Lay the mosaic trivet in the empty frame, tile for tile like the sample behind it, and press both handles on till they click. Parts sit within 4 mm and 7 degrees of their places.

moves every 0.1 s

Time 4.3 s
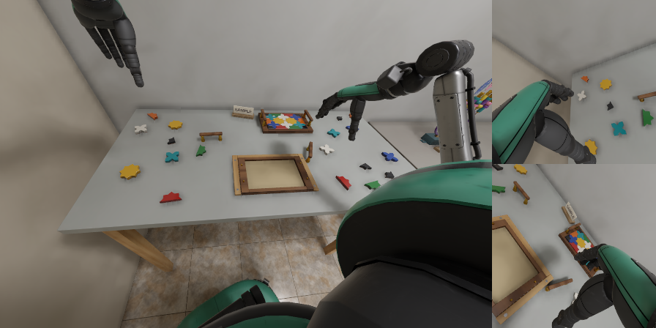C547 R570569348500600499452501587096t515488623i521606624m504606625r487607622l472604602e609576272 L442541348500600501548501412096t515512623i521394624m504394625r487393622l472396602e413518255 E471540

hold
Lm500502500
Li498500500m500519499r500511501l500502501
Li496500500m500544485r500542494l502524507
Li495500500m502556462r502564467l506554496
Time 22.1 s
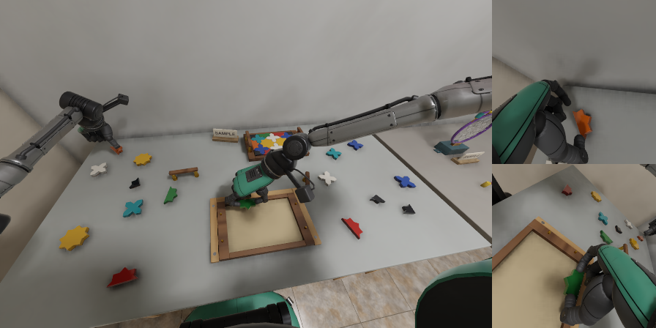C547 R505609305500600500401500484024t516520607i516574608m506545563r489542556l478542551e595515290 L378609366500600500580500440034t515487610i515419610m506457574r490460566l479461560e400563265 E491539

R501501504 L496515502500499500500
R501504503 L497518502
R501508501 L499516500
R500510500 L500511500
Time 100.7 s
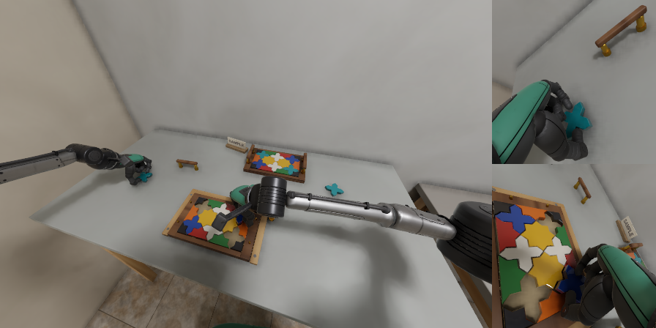C541 R496616316501600500450501586017t517524607i518568608m506545563r490542556l478541551e592567274 L398621361499600499480499402020t517478606i517429608m507456574r490460566l478461560e380542261 E506533

R500503499 Li501505500
R500502499t501507497i501493497 Lt501497500i501505500
R500502500t500502499i500497499 Li501505500
Rt500499500i500501500 L501498500t500500499i500502499
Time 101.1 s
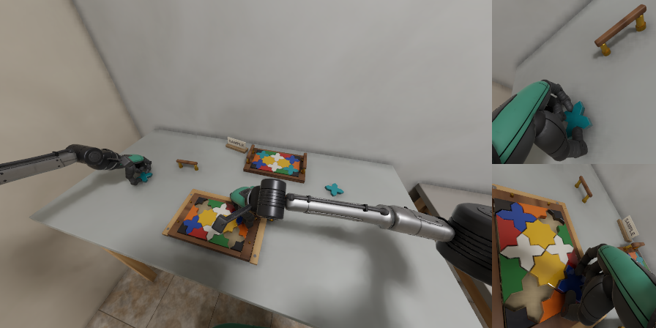C541 R496617316501600500450501586017t517524607i517568608m506545563r490542556l478541551e592568274 L398621361499600499480499402017t517477607i517433609m507456574r490460566l478461560e379542261 E506533

Rt500498500 L500493500t500497498i501505497m500500498r500500498l501500498
R500498500t500497500i500502500 L502486499t500492497i501508496m500500497r500500497
R500491500t499495500i499506500m500499503r500499502l500499502 L510480495500503500500t500491497i501509496m500500497l501500497
R502484500t499499500i499503500m500499507r500497503l501497503 L519476489500507500500m500500497r500500497
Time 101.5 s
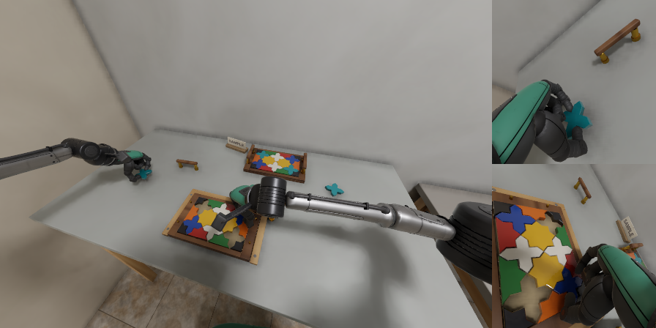C541 R496615316501600500450500586022t517520607i517572609m506544564r490542557l478541552e592568274 L401615360499600499477499403016t517476607i517433608m507456571r490460563l479461557e379541258 E506533

R512483503500495500500t499498499i499504499m500498507r500498506l500498505 L533477482500513500500m500500497r500500497l501500497
R524486507500488500500m500499507r500499504l500499503 L545481476499517500500m500500497
R541488513500480500500m500500505r500500503l500500502 L552487472500519500500m500500497r500500497l500500498
R554490518499474500500r500500502l501500502e541475474 L554493470500521500500m500500497l500500498
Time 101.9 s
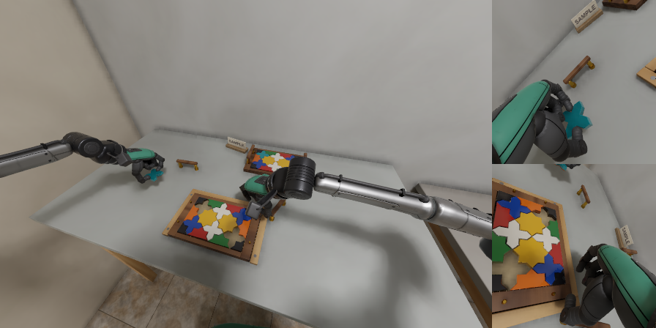C541 R509609320502600500432501573024t516519606i516574608m506543573r490540562l478539556e601562270 L420608349498600500453499412016t517476607i517432608m507456567r490460560l479461554e376541253 E506533

R560492521499471500500r500500502e537473473 L553497470499521500500
R562495522500471501500m500500501r500500502e526481477 L551500472499520499500m500500497r500499497l500499498
R562498522500471501500r500500502l500500502e516491483 L550502473499519499500
R561499521500470500500r500500502 L550503472499519500500
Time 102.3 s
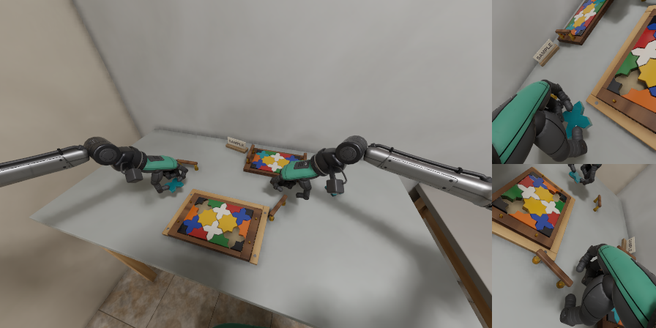C541 R536608329501600500407501538024t516519606i516574608m506543574r490540565l479539558e613554260 L442608337498600500429498429016t517476607i517432608m507456564r490459557l479460552e377541254 E506533

R562500521500469500500r500500502 L550505473500519500500m500499499r500499499l500499499e506496515
R564502521499467500500 L549509473500519499500
R564506522499467500500 L542511477500516499500
R561511521500469500500 L531515482499512499500r500499499l500499499
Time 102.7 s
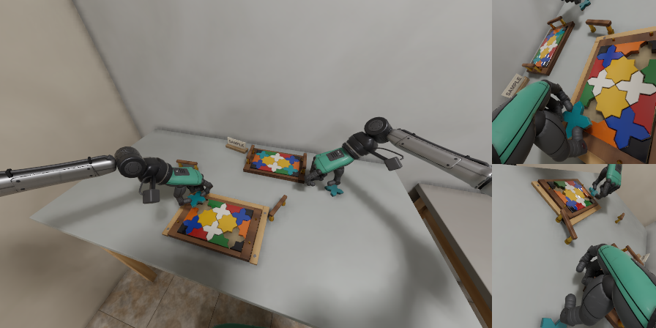C541 R564609339500600500400500491024t516519606i516574608m506543574r490540566l479539559e610555263 L461612326498600500414498450017t517476607i517432608m507455563r490459557l478459551e379540261 E506533

R550515517500474500500 L518511490499507499500
R536518512500480499500 L506505496
R520514506500488498500
R508507502
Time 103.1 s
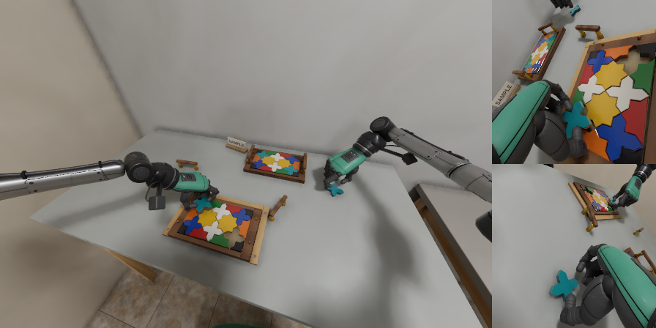C541 R578615343499600500405499468024t516519606i516574608m506543574r490540566l479539559e600556273 L464614325499600500412499453017t517476607i517432608m507455563r490458556l478458551e381541263 E506533

hold
hold
R499501500 L500500500
R499506499500500499500 L500502500500502500500
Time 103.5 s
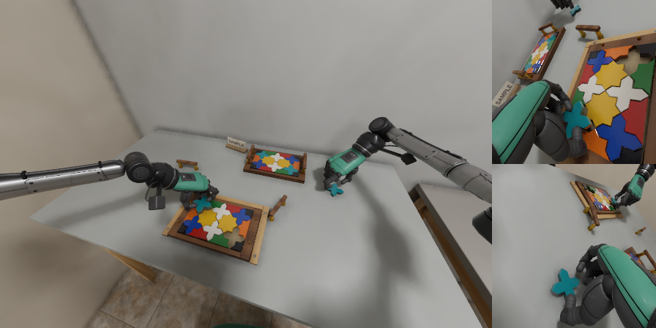C541 R578616343500600500405500467024t516519606i516574608m506543574r490540566l479539559e599556274 L464614325499600500411499454017t517476607i517432608m507455563r490458556l478458551e381541264 E506533

R499511498 L500504500500503500500
R499511499500500499500 L500505500500503500500
R499509500t500502500i500497500 L500504500
R500506500t501504500i501495500 L500503500
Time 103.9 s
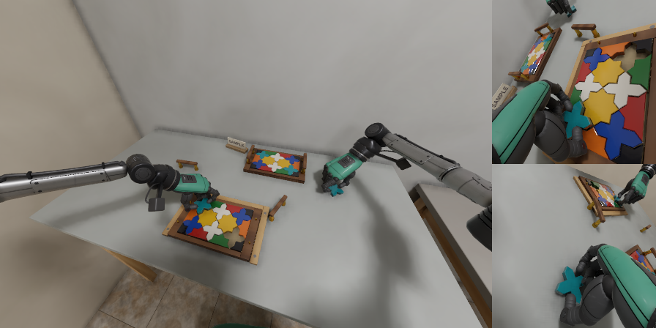C541 R578621343501600500405501467023t516520606i517573608m506543574r490540566l479539559e598558274 L464616325499600500410499457017t517476607i517432608m507455563r490458556l478458551e381541264 E506533

L500503500t499494498i501507497r500499500
R500500500i501495500 L500502500t500498499i501503499
Ri500495500 L500501500t500501500i500499500r500501500
Rt500503500i500495500 Lt500502500r500501500
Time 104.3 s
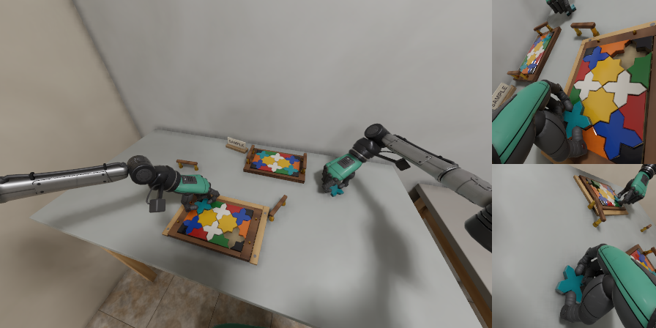C541 R578621343501600500405501467017t517523606i517567608m506543574r490540566l479539559e598558274 L464617325499600500410499457018t517476607i517432608m507455563r490458556l478458551e382542265 E506533

R500499499t500499500i500499500 L500499499t500503500i500498500
R500493499t500503499i501497498m500500499r500500499 L500492499t499504500i499495500m500500501r500500501l500500501
R498486499t500507498i501494497m500500497r500500497l501500498e505492499 L499484502500499500500i499495500m500501505r500501502l500502504
R490480495500499500500t500509497i501492496e510490495 L494480511501494500500m500502507r500501506l500501503
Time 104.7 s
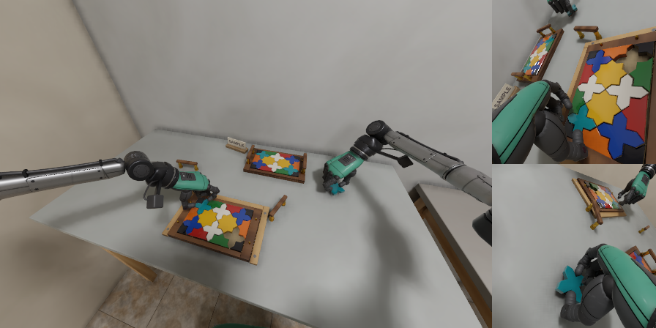C541 R577617342501600500406501467016t517524607i517567608m506543572r490540564l479539558e599557273 L464613326499600500411499455024t516480607i516427608m507456566r491459558l478459553e381541264 E506533

R479478489m500500497r500500497l501501497 L488481523501488500500t501496499i501504499m500501510r500501509l501503508
R464479482500498500500t501510497i502489496m500500497r500500497 L479486538501481499500t501494499
R451481476500497500500m500500497r500500497l501500498 L473490552501474498500i501505500l501501505
R443487472499497500500m500500497r500500497l500500498 L469495560502470498500t500497500i500502500e509496515
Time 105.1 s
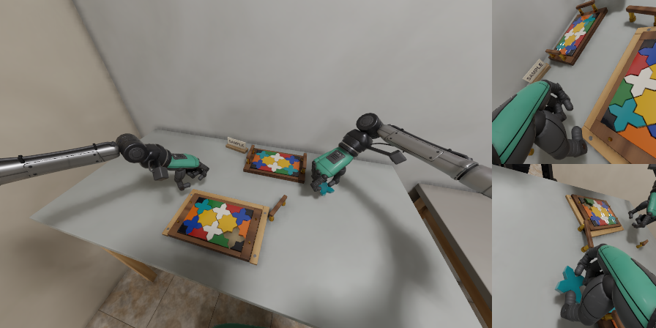C541 R559609334502600500407502464016t517524607i517567608m506543569r490540561l479539555e605555269 L454608344500600501430501429016t517475606i517432608m507457574r491460566l479461560e382540265 E506533

R440492470499497501500 L467498563503468498500t500501500e512496519
R439497470499497501500t500510496m500500497r500501497l500500498 L468501562503469499500t500500499i500503499m500500499r499500499l500500499e514498521
R439499470500497501500e494503505 L471503557503471500500t500501500i500501500m499500500r499500500l500500499e517500524
R439500470500496501500m500500497r500501498l500501498e490503509 L477505545503477500500t500499500i500502500
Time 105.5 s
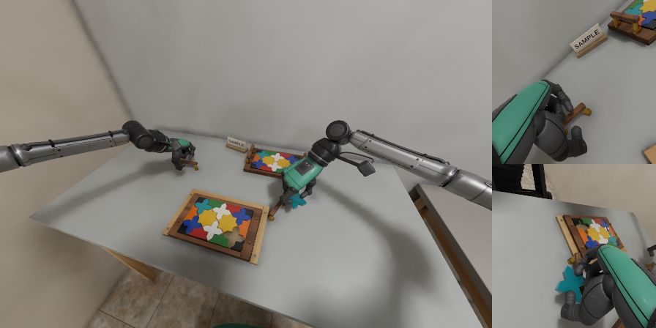C541 R533607321502600500409502459016t517524607i517567608m506543565r491541558l479540553e605556269 L441608370500600505467505406015t517475606i517434607m506457574r490460565l479461559e388539274 E506533

R439499470500496501500e485503512 L484505531503484500500t500499501i500499501r500500501l500500501
R439502469500497500500m500501498r499501499 L492504515502492500500i500499500
R440503470500497500500
R442507471500497501500m500501499r499501499l500501499 L500500500
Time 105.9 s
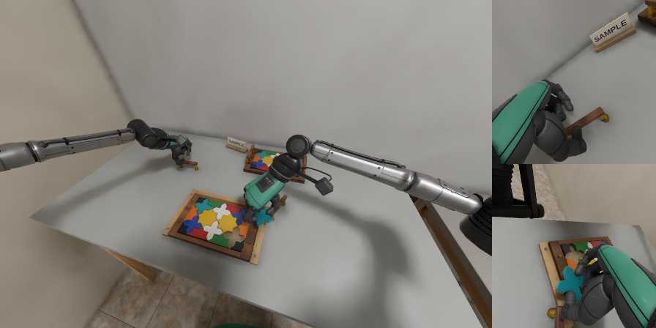C541 R507609308502600500411502455016t517524607i517567608m506544563r490541557l478541552e596559275 L438609376500600507477507403014t517474607i517433608m506457574r490460566l478461560e391539278 E506533

R447510474500497501500e472508515
R459513479e476506511
R472512486500498501500r500502499e483506507
R486508493
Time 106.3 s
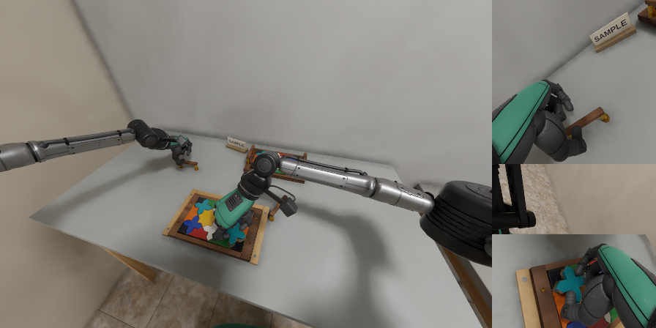C541 R491614300502600500413501451017t517524607i517567608m506545563r490543556l478542551e586561280 L438610376500600507477507403014t517474607i517433608m506457574r490460566l478461560e391539278 E506533

hold
hold
hold
R500501500 L499506499
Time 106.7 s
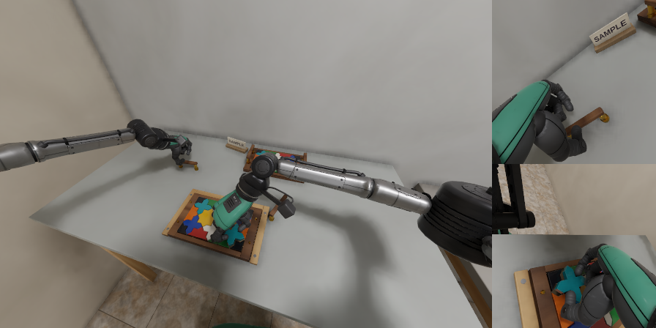C541 R490614300501600500413501451017t517524607i517567608m506545563r490543556l478542551e585562280 L438610376500600507477507403014t517474607i517433608m506457574r490460566l478461560e391539278 E506533

R500503501500499500500 L499512499499499500500
R500505501 L499513500
R500505501 L500510500t500497500i500503500
R500504500 L500505500t500495500i500505500
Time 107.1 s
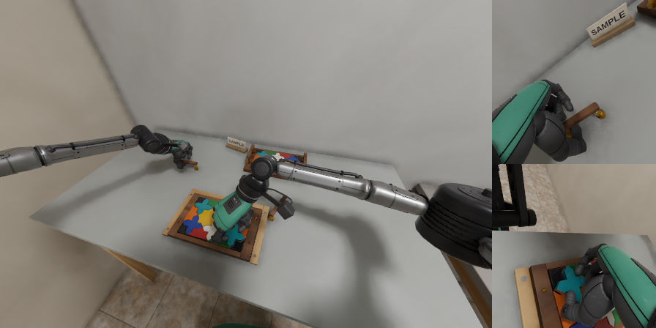C541 R490616300501600500413501451017t517524607i517567608m506545563r490543556l478542551e584563280 L438615375500600506477506403013t517473607i517434608m506457574r490460566l478461560e392541279 E506533

R500503500t500508497i501492497 L500502500
Rt500503499i500497499 Li501505500
R500501500t500499500i500501500 Lt501498500i501505500
Rt500498500 Li501505500
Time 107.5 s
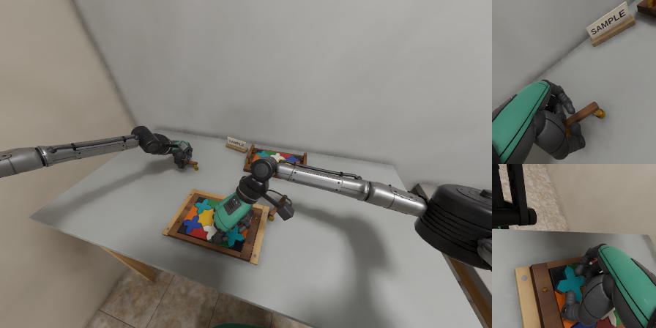C541 R490617300501600500413501451017t517524607i517567609m506545563r490543556l478542551e584563280 L438615376500600506478506403005t517468607i518439608m506457574r490460566l478461560e392541279 E506533

R500499499t500497500i500502500 Lt500498500i500505500
R500491499t499495500i499506500m500499503r500499502l500499501 Lt500497500i500505500
R502484501500501500500t499497499i499506499m500500506r500498505l500499503 Lt500496500i500501500
R508481505500507500500m500500506r500499504 Lt500498498i500503498m501500500r500500499l500500499
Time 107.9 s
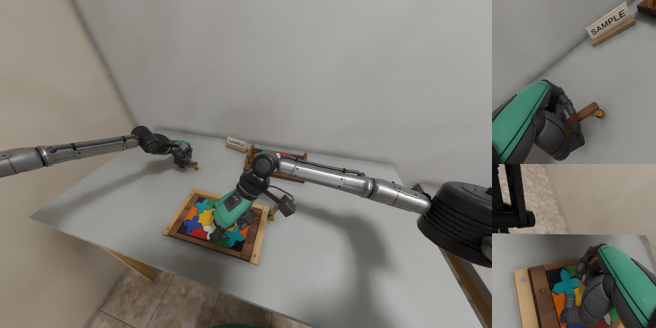C541 R491613301501600500412501452024t516519607i516573608m506544567r490542559l478541553e585562280 L438615376500600506478506403002t518466607i518442609m506457574r490460566l478461560e392541279 E506533

R516482510500515501500t501504499i501495499m500500509r500498508l501498507 L500499499t500495496i501506495m501500497r500500497l501500497
R527485517499527502500t501505500i501495500 L500493499t501493495i502510494
R536490523499536503500i501495500l501499505e542490475 L501486498501501500500i502509495m500500497r500500497
R542495526500541503500t500503500i500498500 L503484491501508500500t501491496i502510495m500500497r500500497l501500497
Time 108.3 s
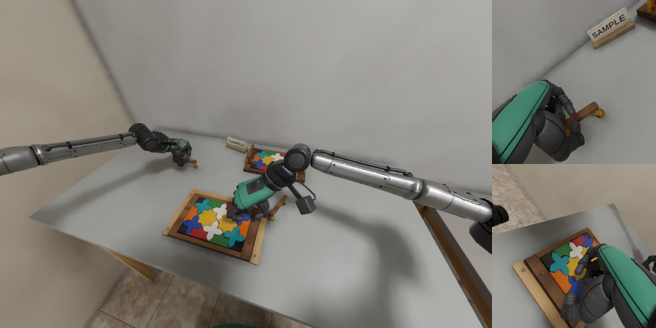C541 R504607309498600500400498494017t517524607i517568608m506544574r490540566l479539559e598559273 L438612375500600507475507403002t518466606i519442608m507457571r490460563l479461557e391541278 E506533

R543498527501542503500t500502500 L505486480500517500500m500500497
R541501526501541503500t500499500 L507490467500527500500m500500497r500500497
R537503524501538503500t500501499i500497499m500500499l500500499 L509492457500536500500m500500497r500500497l500500498
R528504518501530502500t500499500i500499500m500500499l501500500 L510495452499541500500
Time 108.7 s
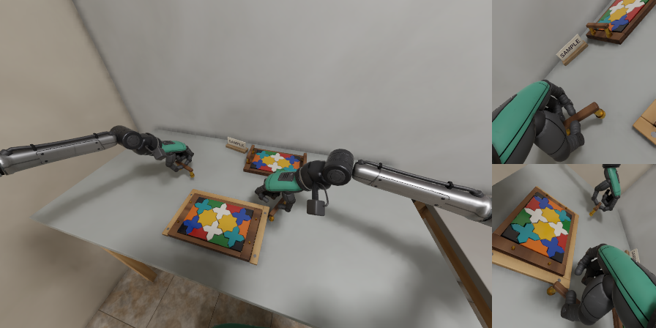C541 R521608320494600503414493551015t517525606i517566607m506544574r490540566l479539559e612556260 L442608360503600506436506423002t518466606i519443608m507457567r490460560l479461554e385540270 E506533

R520505513501521501500t500504499i500496499r500500499l500500499 L512498450499543500500m500500497r500499497l500499498
R511504508501512500500t500501500i500501500m500500501r500500501l500500501 L513500448499545500500e493503488
R504502503m500500501 L513500446499547499500e496501493
Rr500500501 L513499447499546499500m500499498r500499499l500499499
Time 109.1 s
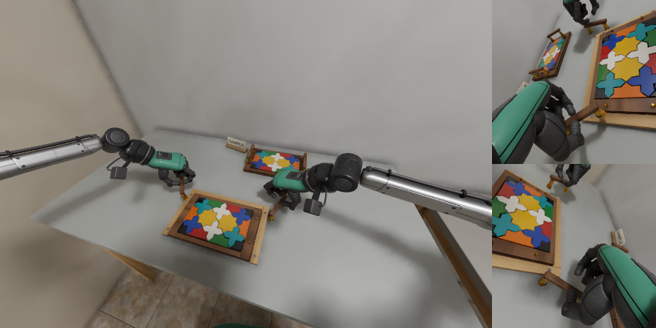C541 R525609323495600505423493563014t517526606i517567607m506544574r490540566l479539560e615556256 L447607337506600502402506480002t518466606i519443608m507457565r490459557l479460552e381542263 E506533

R500499499500500500500 L513500449499544499500
R500499499l500500499 L511500458499537500500
L508500469499527500500m500499499r499499499l500499499
L504500482499515500500
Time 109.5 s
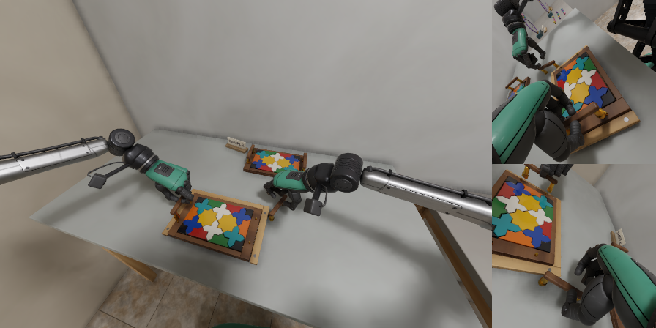C541 R525609323494600505423492563014t517526606i517567607m506544574r490540566l478539559e615556256 L451607321506600499404506527002t518466606i519443608m507455563r490458557l478459551e381543263 E506533

R500500500 L501500493499506500500
hold
L500500500499500500500
hold
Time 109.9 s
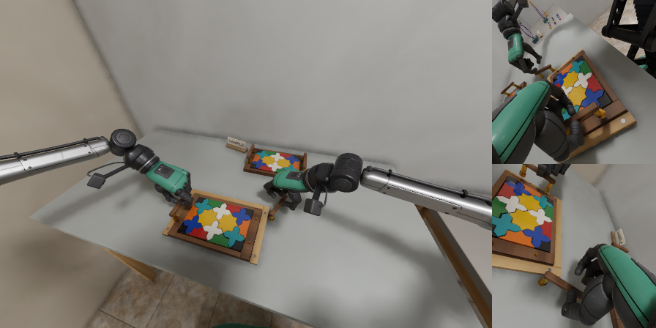C541 R525609323494600505423492563014t517526606i517567607m506544574r490540566l478539559e615556256 L451607320506600498405507529003t518466606i519443608m507455563r490458556l478458551e381543264 E506533

L501501499500499501500
L501503499501498502500
L501503500
L500503500501500501500
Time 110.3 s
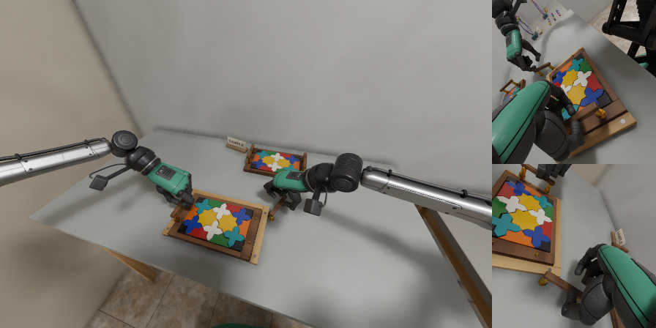C541 R525609323494600505423492563014t517526606i517567607m506544574r490540566l478539559e615556256 L451608320504600499404505528003t518466606i519443608m507455563r490458556l478458551e381543264 E506533

L500503500
L500503499
L500502499
L500502500
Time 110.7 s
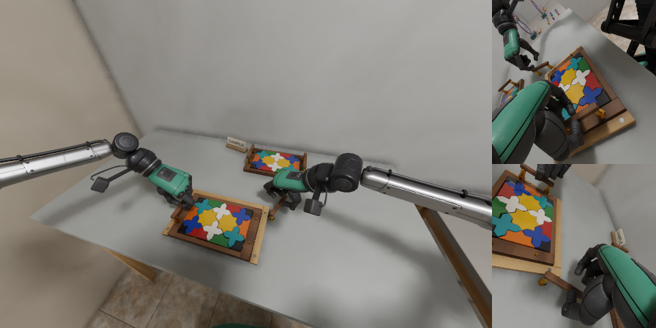C541 R525609323494600505423492563014t517526606i517567607m506544574r490540566l478539559e615556256 L451610320504600499404504528003t518466606i519443608m507455563r490458556l478458551e381543264 E506533

hold
hold
hold
Lt501489494i502511493r500499500
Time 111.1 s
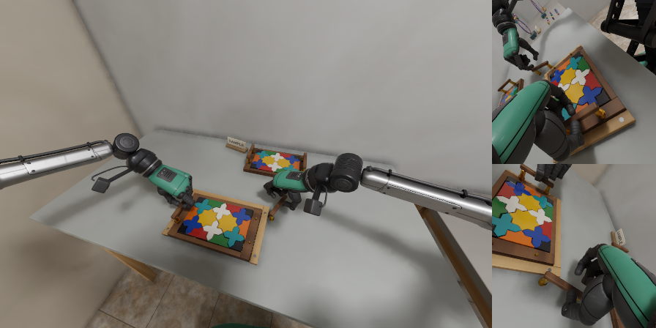C541 R525609323494600505423492563014t517526606i517567607m506544574r490540566l478539559e615556256 L451610320504600499404504528003t518466606i519443608m507455563r490458556l478458551e381543264 E506533

Lt502482490i503517489m500500501
L500501500t502480488i504519487
L500502500t503479487i505520486
L500503500i504521486
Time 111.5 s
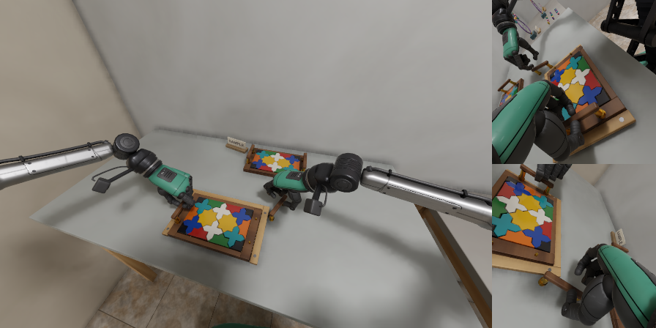C541 R525609323494600505423492563014t517526606i517567607m506544574r490540566l478539559e615556256 L451610320504600499404504528003t518466607i519443608m507455563r490457556l478458551e381543264 E506533

L500504500m500500499
L499505500t503478487
L499507500
L499508499
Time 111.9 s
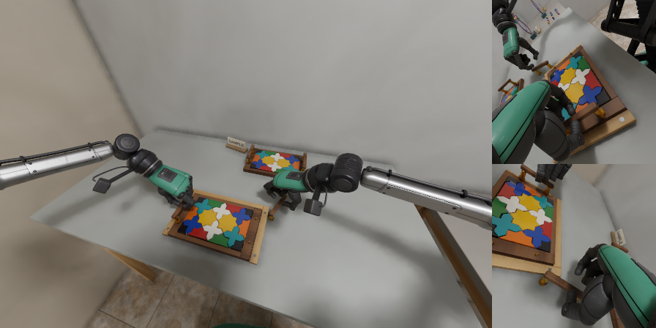C541 R525609323494600505423492563014t517526606i517567607m506544574r490540566l478539559e615557257 L451610320504600500404504528003t518466606i519443608m507455562r490457556l478458551e381544265 E506533

L499509499
hold
hold
L499505500
L500502500
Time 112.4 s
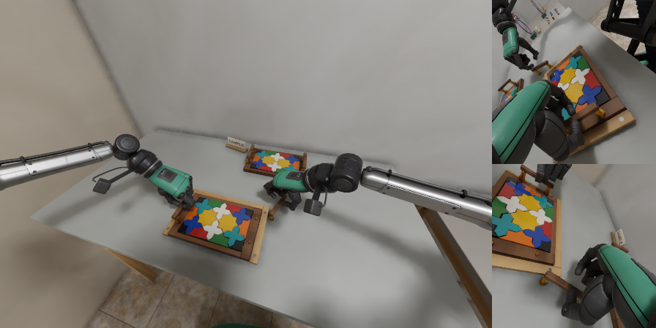C541 R525609323494600505423492563014t517526606i517567607m506544574r490540566l478539559e615557257 L451611320504600500404504528003t518466606i519443608m507455562r490457556l478458551e381544265 E506533

L500500500
L500498500
hold
L500498500
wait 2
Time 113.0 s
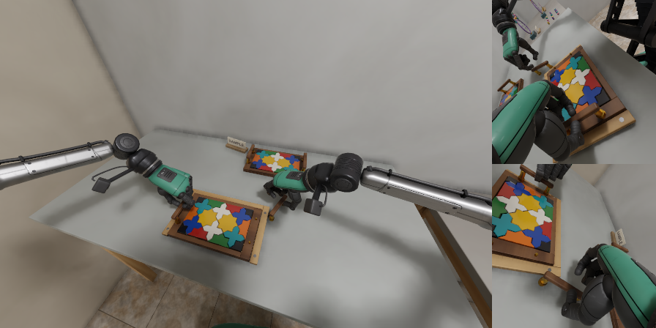C541 R525609323494600505423492563014t517526606i517567607m506544574r490540566l478539559e615556256 L451610320504600499404504528002t518466607i519443609m507455562r490457556l478458551e381543264 E506533

R500506500 L500500500t501488493i502511493
R500512500499500500500e499501501 L500501500t500500499i500501500
R500513500 Lt500501500i500499500
R500510500t500502500i500498500 Lt500502500i500498500
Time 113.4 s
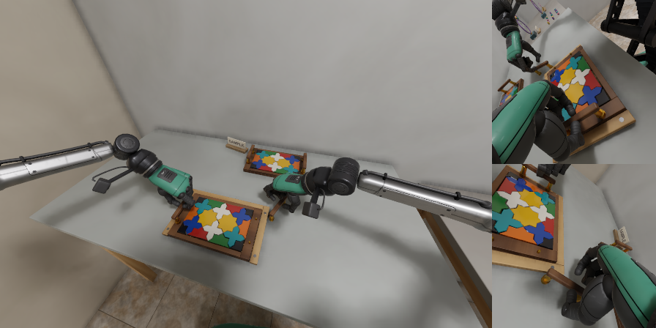C541 R525613323494600504423493563014t517526606i517567607m506544574r490540566l478539559e614557257 L451610320504600499404504528003t518467607i518443609m507455562r490457556l478458551e381544264 E506533

R500507500t500505500i500496500 Lt500503500i500498500
R500503500 L501499499t500503500i500497500
Ri501496500 L501489499t500505500i499493499m500501504r500501502l501502502
Rt501502500i501496500 L500480501500499500500t500501500i500496499m500502507r501503504l501502503
